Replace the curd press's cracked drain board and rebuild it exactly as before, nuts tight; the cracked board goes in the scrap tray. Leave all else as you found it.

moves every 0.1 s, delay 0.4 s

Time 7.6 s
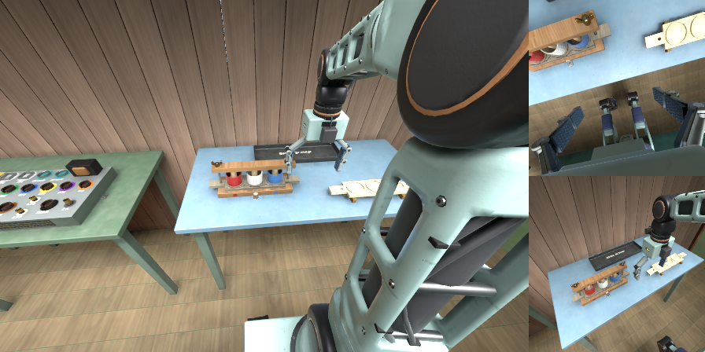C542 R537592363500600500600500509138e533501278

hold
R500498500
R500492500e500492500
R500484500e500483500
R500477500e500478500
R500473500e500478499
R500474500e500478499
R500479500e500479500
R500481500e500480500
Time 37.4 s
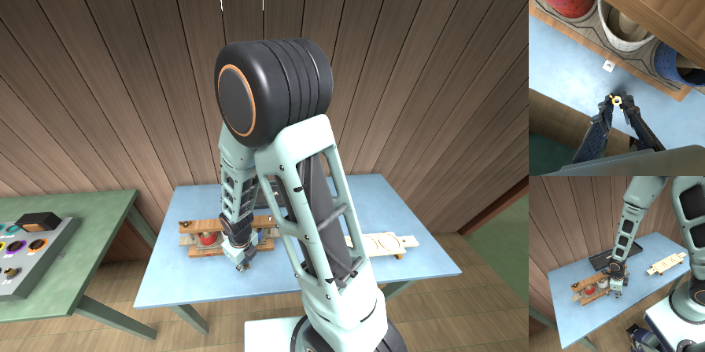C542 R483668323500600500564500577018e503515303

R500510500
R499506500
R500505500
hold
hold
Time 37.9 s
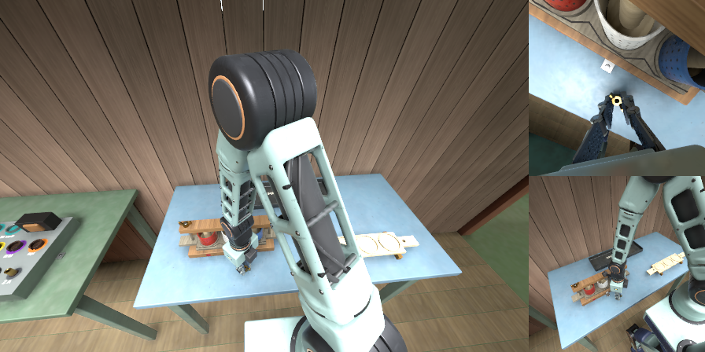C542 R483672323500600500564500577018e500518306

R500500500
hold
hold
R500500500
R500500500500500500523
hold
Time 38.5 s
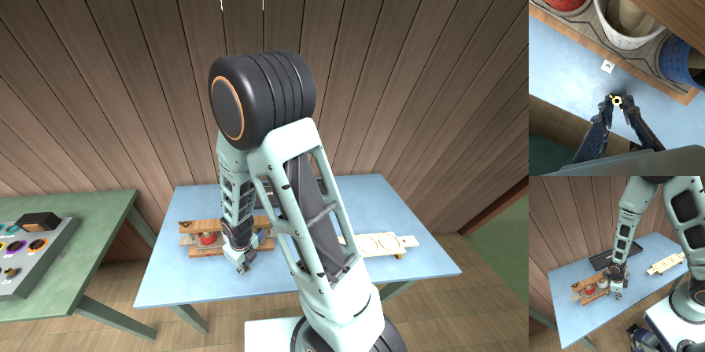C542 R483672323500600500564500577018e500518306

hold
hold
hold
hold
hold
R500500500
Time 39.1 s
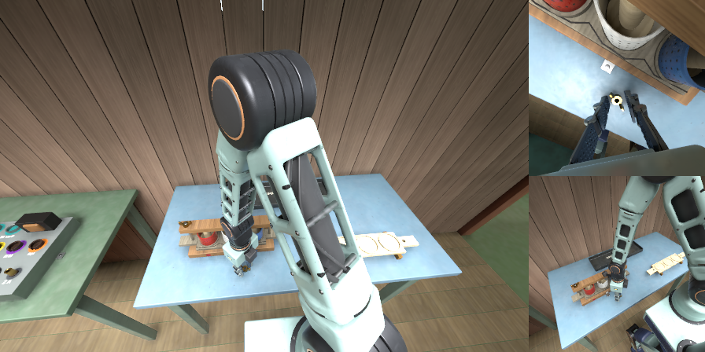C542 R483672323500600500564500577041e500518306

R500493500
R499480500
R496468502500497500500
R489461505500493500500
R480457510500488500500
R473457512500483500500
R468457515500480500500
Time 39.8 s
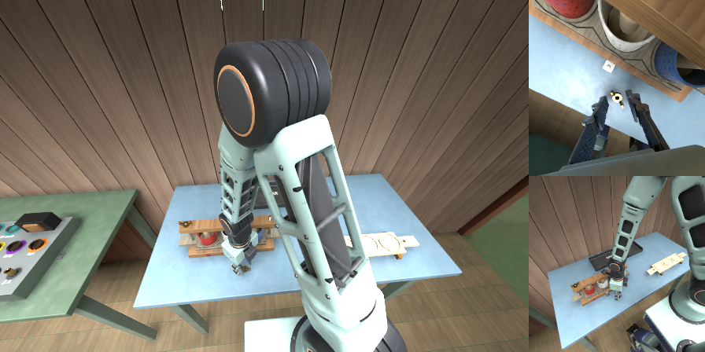C542 R483665323500600500562500578041e505513300

R466458515500479499500
R463460517500477499500
R460467518499475500500
R458476519499474500500
R455481521500472500500
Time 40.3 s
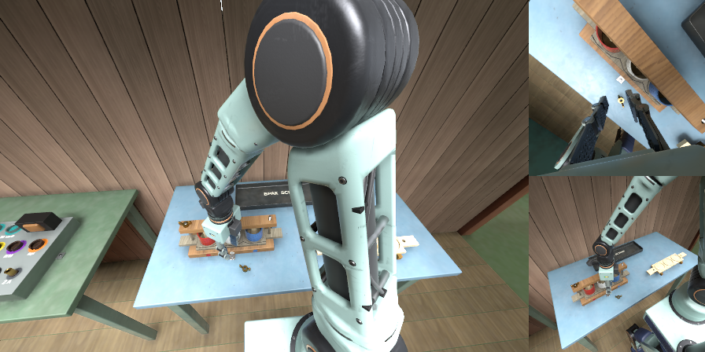C542 R468642329500600501536499593041e513507290

R455485520500472501500
R455487520500472501500
R458490519500474500500
R463497517500477500500
R473504512501483501500
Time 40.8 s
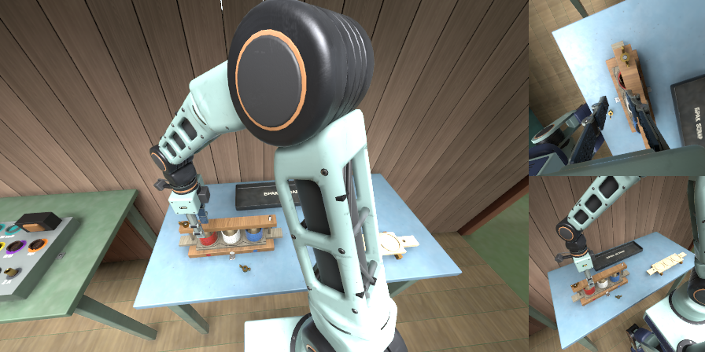C542 R446628340500600500487500599041e507512298

R487507506501492501500
R497506501
R500504500500500501500
hold
hold
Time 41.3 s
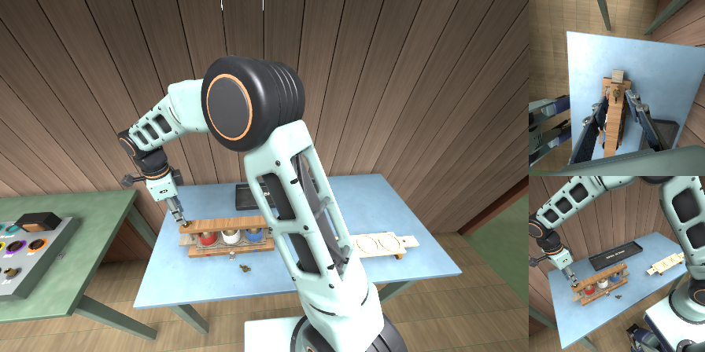C542 R429627347501600500453501588041e498520307

hold
hold
R502501500
R503503500
R505509500500501500500
R505516500
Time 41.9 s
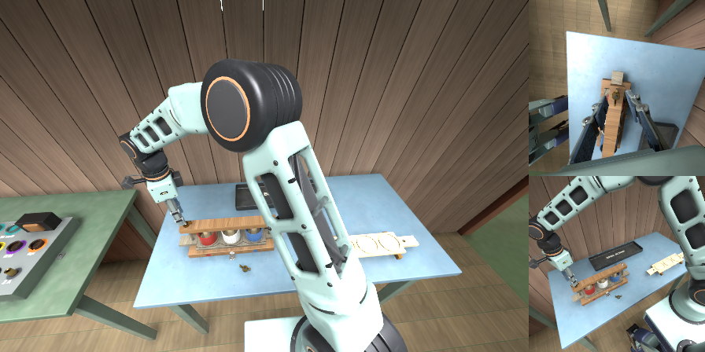C542 R429628347500600500453500588041e498521308

R503519500
R501518500
R500513500
R500507500
hold
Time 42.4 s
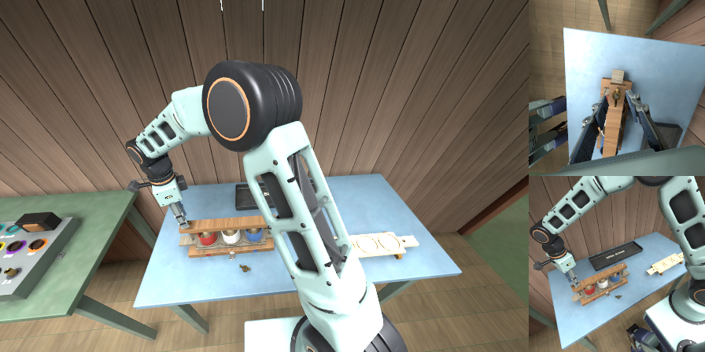C542 R431633347500600500454500589041e498521308

hold
R500500500500500500460
hold
hold
hold
hold
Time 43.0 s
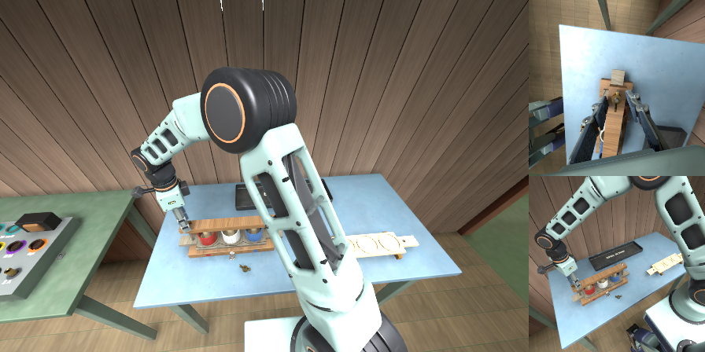C542 R431638347500600500454500589041e497523310

hold
R499500500500497500500
R499500500500485500500
R500500500500469500500
R500500500500455500500
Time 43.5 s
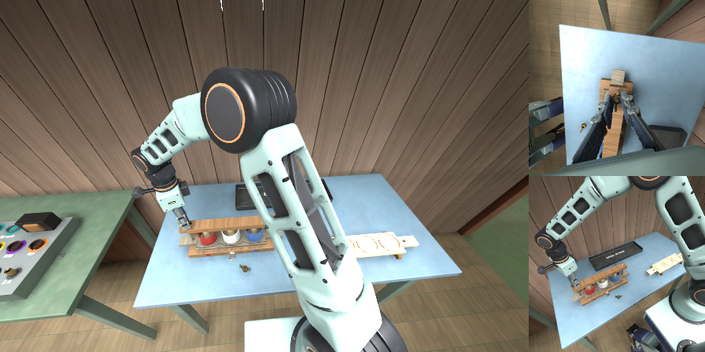C542 R431638347500600500454500589018e497523310

R500500500500449500500
R500500501500447500500
R500499501500453500500
R500499501500470500500
hold
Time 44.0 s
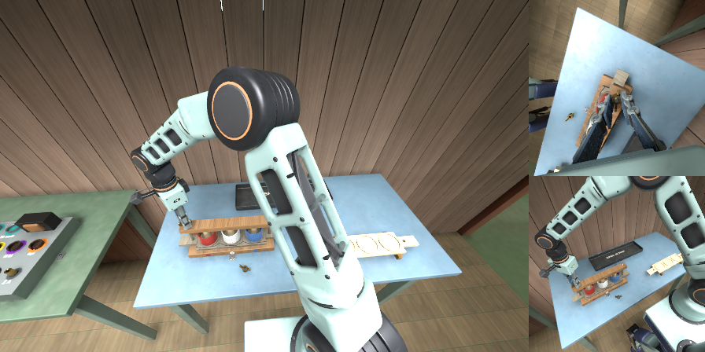C542 R431638347500600500417500556018e500524314

hold
hold
R500500501500500500512
hold
hold
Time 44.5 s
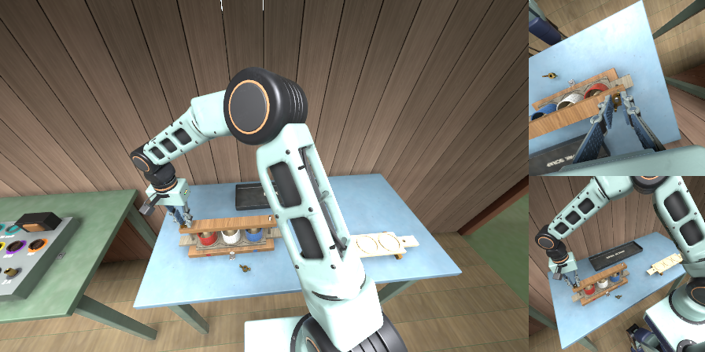C542 R431638347500600500400500504018e502525317

R500500499
hold
hold
R500499500
R500496500
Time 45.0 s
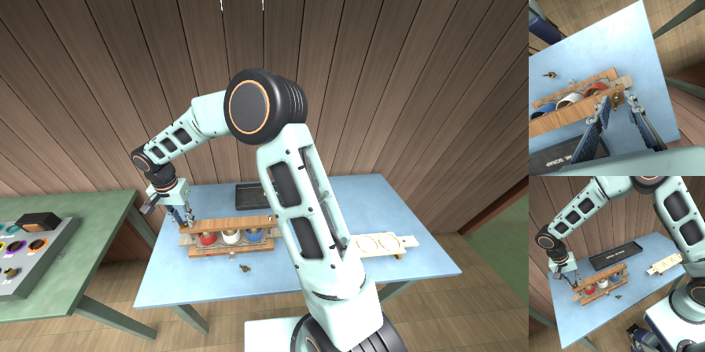C542 R431637347500600500400500504030e502525317

R501489499
R503481498
R507484494500500500470
R512497489
R512508489
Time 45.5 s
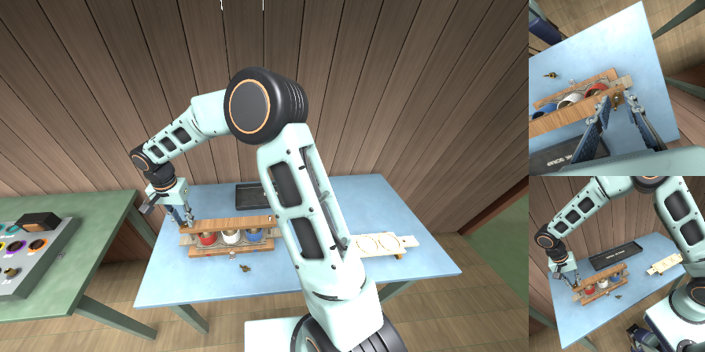C542 R431636347500600500400500504030e502525317

R507509494
R502506499
hold
hold
hold
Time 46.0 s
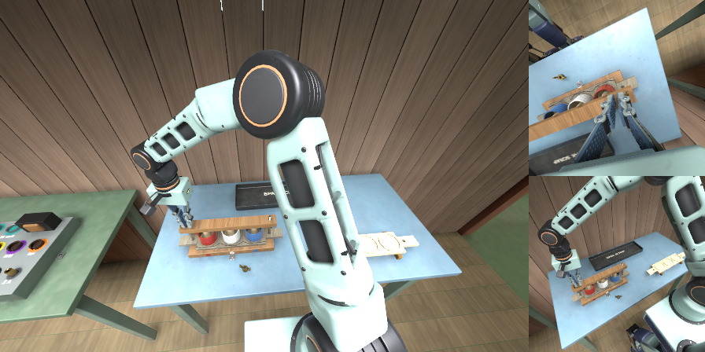C542 R436633343500600500400500504001e506520313

R503500505500501500500
R507500511500502500500e502499500
R505500518500503500500
R498500523500504500500
R486501523500505500500
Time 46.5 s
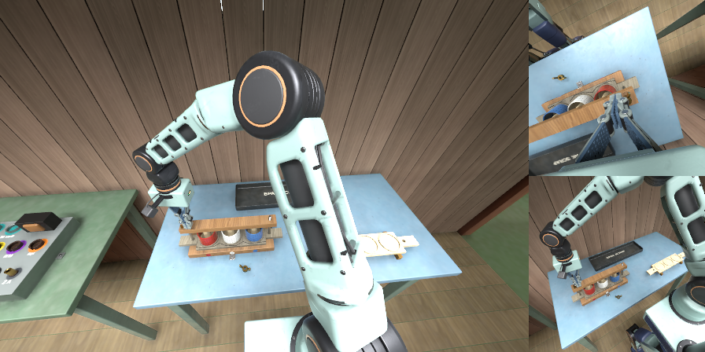C542 R436634343500600500400500504000e506521313

R474500517500505500500
R468500501501505500500
R469501485501505500500
R482501471500505501500
R497499465500505501500
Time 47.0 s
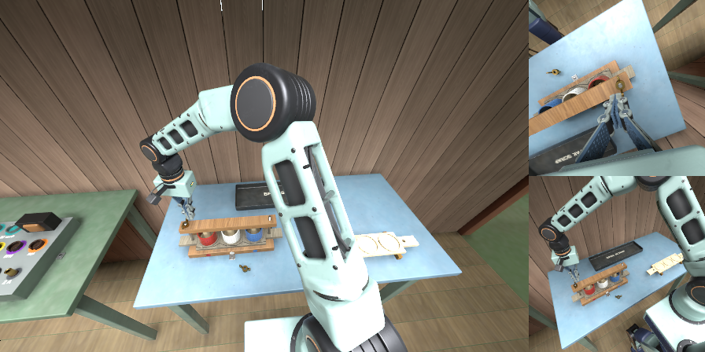C542 R432634354500600499401500512000e502526318

R515499470500505501500
R528499482500505500500
R534500500499505500500
R532500515499505499500
R518500529500505499500
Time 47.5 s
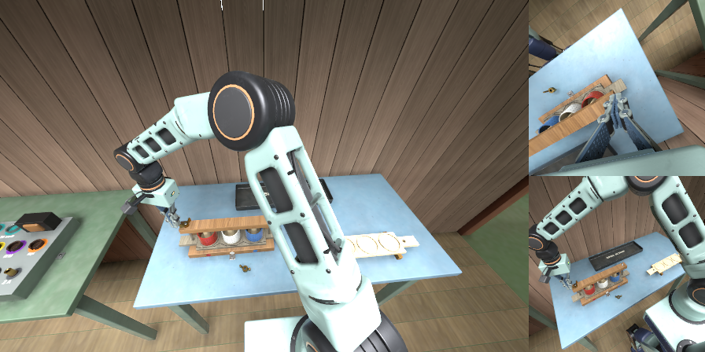C542 R427634341500600501402500521000e499523313

R503501535500506499500
R484501530500506500500
R471501518500505500500
R466500500501505500500
R469500484501505500500
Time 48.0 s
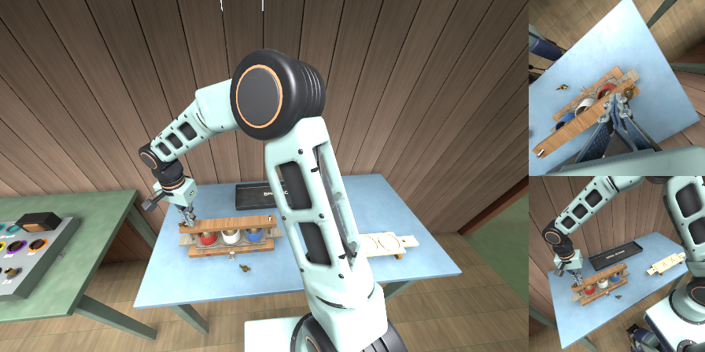C542 R438634348500600500404500529000e506520312

R483500471501505500500
R497499465500505501500
R517499471500505501500
R530499482500505501500
R533500500499505500500
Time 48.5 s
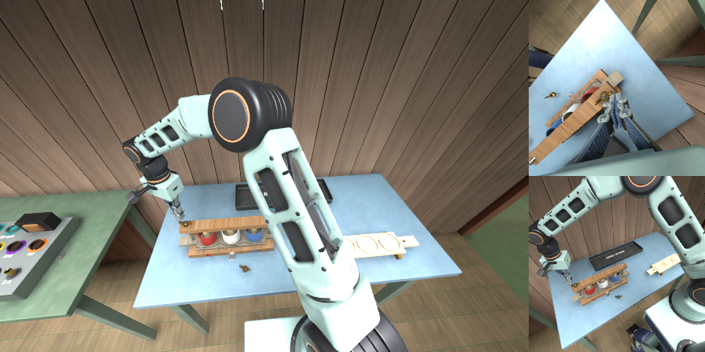C542 R424634347501600500408501540000e496527314

R530500517499505500500
R516500530499505499500
R502500535500506499500
R482500528500505500500
R470500517500505500500
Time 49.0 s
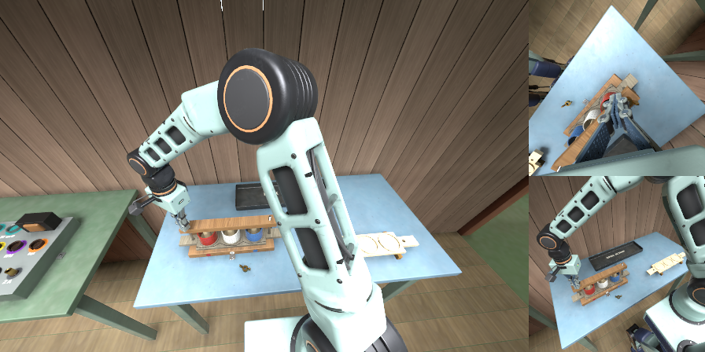C542 R437634342499600500412499548000e504519309

R466500500501505500500
R471501483501505500500
R484499470501505500500
R499499465500505501500
R518499472500505501500
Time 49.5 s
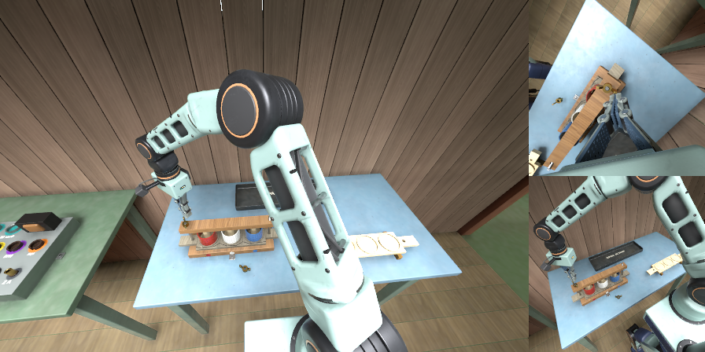C542 R430634354500600499417500556000e500525315

R530499483500505500500
R534500500499505500500
R529500518499505500500
R516500531499506499500
R500500535500506499500
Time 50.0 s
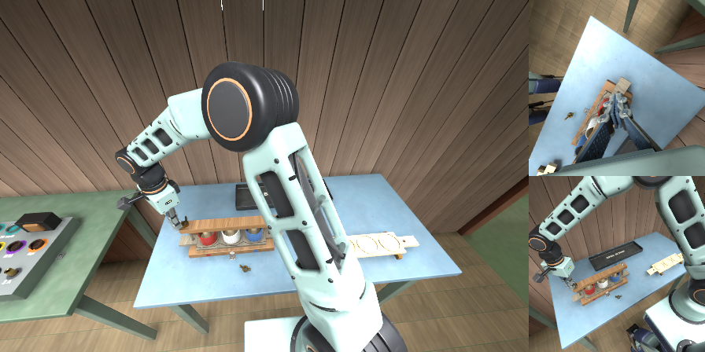C542 R429634340500600501423499563000e498522309

R482501528500505499500
R471500517501505500500
R467500498501505500500
R470500481501505501500
R484500470501505501500
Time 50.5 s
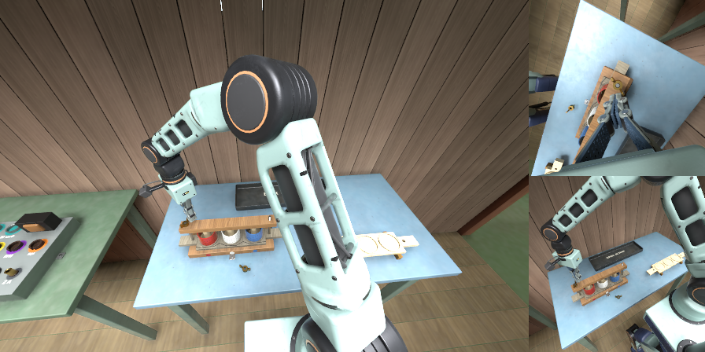C542 R436634351500600500429500571000e503521311

R501499465500505501500
R519499472500505500500
R530499483499505500500
R533500504499505500500
R529500520499505500500
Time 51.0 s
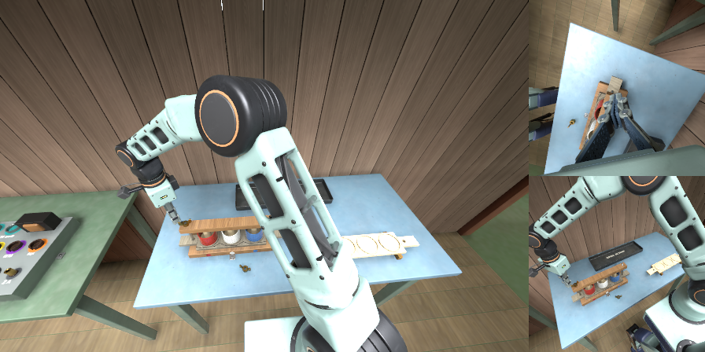C542 R425634345500600501436500577000e495525311

R515500531500506499500
R498500534500505499500
R480500527500505500500
R469500517501505500500
R467500496501505500500
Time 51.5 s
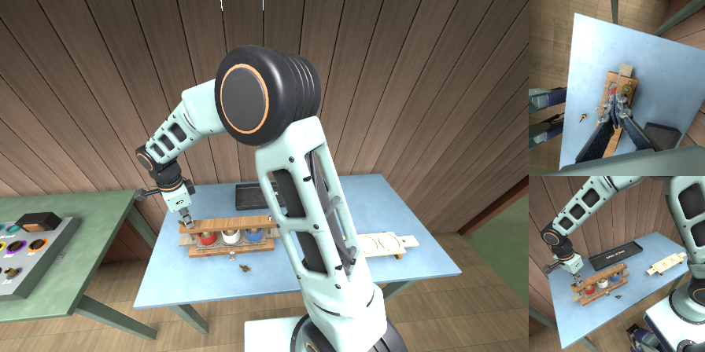C542 R438634347500600500445500583000e502519308

R471500480501505500500
R485500469500505501500
R503500465500505501500
R520499474500505501500
R530499484500505500500
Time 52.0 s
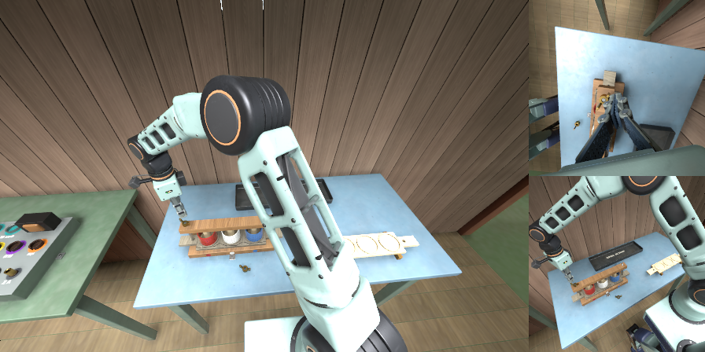C542 R425633350500600500453500588000e494526312

R530499503500505499500
R523500514499504499500
R512500518499503500500
R505500516500503500500
R501496509
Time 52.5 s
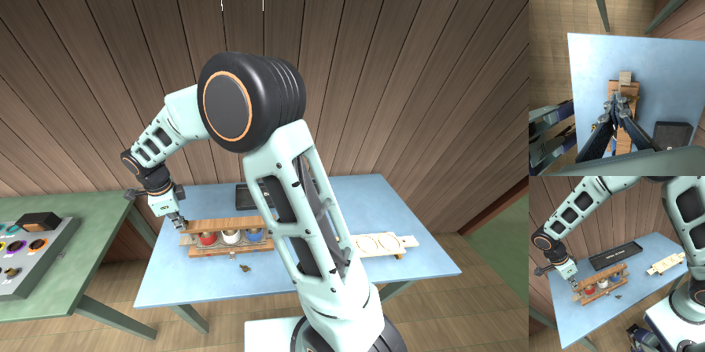C542 R433633340500600501461499592000e498518305

R498493502500500499540
R491489499500500500540
R484489500500500500540
R485493501500500500533
R489498501
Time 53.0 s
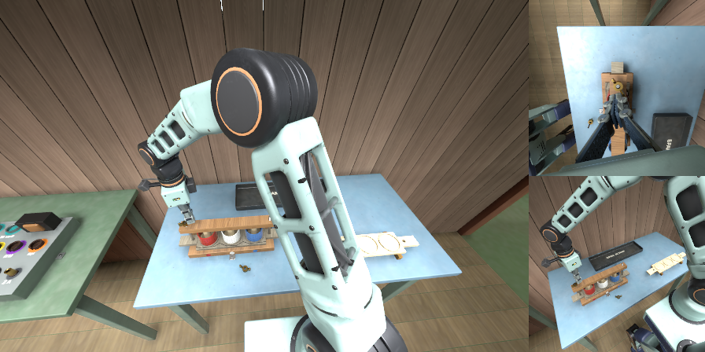C542 R437632347500600500465500594000e502518306

hold
R499500500
hold
hold
R500503500500501500500
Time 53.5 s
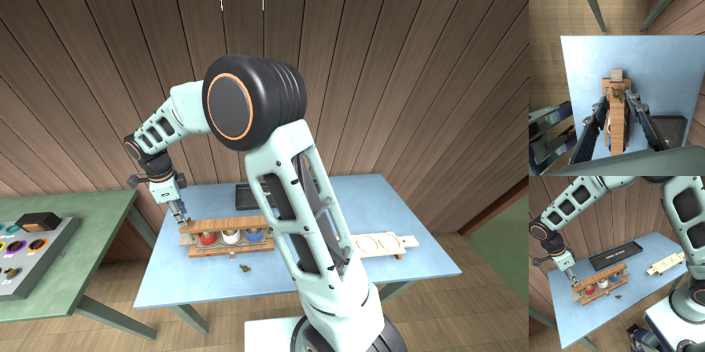C542 R431629347500600500465500594041e499519307

R500506500500502500500
R499513500500503500500
R499517500500503500500
R500514500500502500500
R500508500
hold
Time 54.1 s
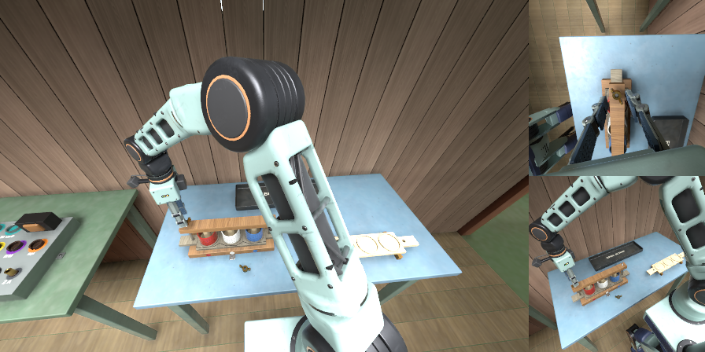C542 R431631347500600500467500595041e498520307

hold
R500500500500500500460
hold
hold
hold
